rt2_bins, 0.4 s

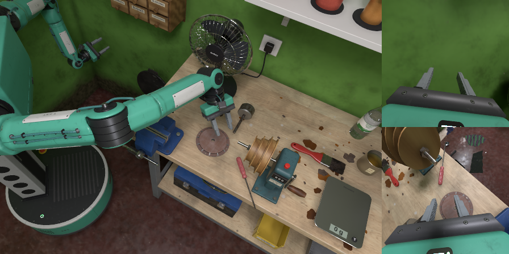R 808 -307 1010, 22 -49 -84, -97 -22 -13, 44. L 407 644 669, 86 50 9, 50 -78 -39, 60. Camera 493 -781 1859, 20 50 -84, 96 -26 7

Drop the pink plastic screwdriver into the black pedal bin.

0 156 95 89 123 110 83 153 128 128 128 128 128 128 115
